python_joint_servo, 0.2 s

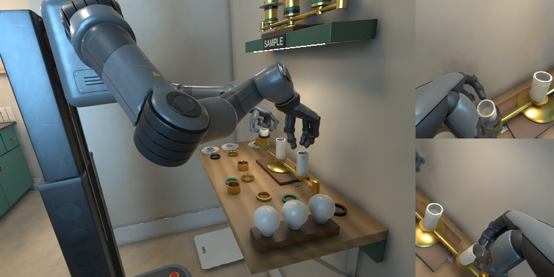R joints 16 53 -34 116 26 -67 48, 562 -231 161, -1 0 -100, 100 5 -1, 21, tips 17 28 124, 25 66 125, 6 65 125, -13 40 67. L joints 31 36 -49 94 40 -48 48, 607 41 110, -11 -38 -92, -98 22 3, 26, tips 19 -17 108, 27 -75 109, 6 -45 65, -13 -42 58. Torso joints 778. Base. Camera 124 -769 421, 26 91 -33, 95 -31 -9
right.servo_j([0.277, 0.932, -0.600, 2.025, 0.458, -1.162, 0.835])
right.gripper.move(0.021)
right.move_thumb(0.017, 0.028, 0.124)
right.move_index(0.025, 0.066, 0.125)
right.move_middle(0.006, 0.065, 0.125)
right.move_ring(-0.013, 0.040, 0.067)
left.servo_j([0.550, 0.621, -0.847, 1.641, 0.694, -0.831, 0.834])
left.gripper.move(0.026)
left.move_thumb(0.019, -0.017, 0.108)
left.move_index(0.027, -0.075, 0.109)
left.move_middle(0.006, -0.045, 0.065)
left.move_ring(-0.013, -0.042, 0.058)
torso.move(0.778)
base.move(0.000, 0.000, 0.000)

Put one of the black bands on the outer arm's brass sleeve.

right.servo_j([0.277, 0.931, -0.600, 2.026, 0.457, -1.162, 0.836])
right.gripper.move(0.020)
right.move_middle(0.006, 0.065, 0.124)
left.servo_j([0.557, 0.688, -0.822, 1.768, 0.720, -0.919, 0.835])
left.gripper.move(0.031)
left.move_thumb(0.018, -0.011, 0.112)
left.move_index(0.027, -0.080, 0.113)
left.move_middle(0.006, -0.044, 0.068)
left.move_ring(-0.013, -0.042, 0.060)
